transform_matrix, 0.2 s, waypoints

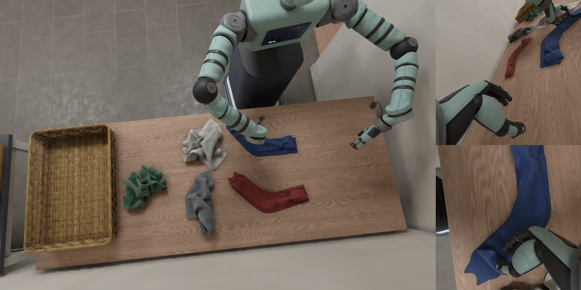R 425 -245 47, -70 -38 -60, 53 28 -80, 21, tips 13 22 105, 18 56 106, 4 56 105. L 609 226 151, 0 -1 -100, -64 77 0, 46, tips 13 -10 105, 18 -69 106, 3 -69 106. Base. Camera 700 -414 1186, -19 3 -98, 22 98 -1
right matrix: -0.472 0.530 -0.704 0.425 0.881 0.281 -0.380 -0.245 -0.004 -0.800 -0.600 0.047; gripper: 0.021; thumb: 0.013 0.022 0.105; index: 0.018 0.056 0.106; middle: 0.004 0.056 0.105
left matrix: -0.767 -0.642 -0.001 0.609 -0.642 0.767 -0.006 0.226 0.004 -0.004 -1.000 0.151; gripper: 0.046; thumb: 0.013 -0.010 0.105; index: 0.018 -0.069 0.106; middle: 0.003 -0.069 0.106
base: 0.000 0.000 0.000

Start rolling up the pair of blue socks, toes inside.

right matrix: -0.472 0.542 -0.695 0.429 0.882 0.292 -0.371 -0.243 0.002 -0.788 -0.615 0.050; thumb: 0.013 0.023 0.105
left matrix: -0.767 -0.642 -0.001 0.608 -0.642 0.767 -0.005 0.226 0.004 -0.004 -1.000 0.151; thumb: 0.013 -0.010 0.104; middle: 0.003 -0.069 0.105
